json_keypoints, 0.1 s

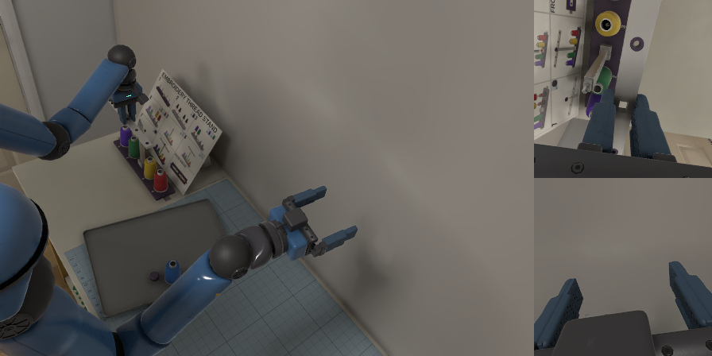R 614 -309 574, 98 -17 9, -17 -99 0, 94. L 547 466 253, 0 0 -100, -100 0 0, 20. Base. Camera 111 -554 1198, 52 45 -73, 77 -62 17
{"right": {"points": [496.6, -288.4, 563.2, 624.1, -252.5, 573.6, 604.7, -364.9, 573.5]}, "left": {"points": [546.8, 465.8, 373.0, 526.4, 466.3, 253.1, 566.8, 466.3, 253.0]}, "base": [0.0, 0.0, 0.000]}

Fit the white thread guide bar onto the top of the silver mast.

{"right": {"points": [496.1, -288.2, 563.4, 623.6, -252.4, 573.9, 604.2, -364.7, 573.8]}, "left": {"points": [555.5, 464.6, 373.7, 540.1, 465.1, 253.7, 570.6, 465.1, 253.7]}, "base": [0.0, 0.1, 0.000]}
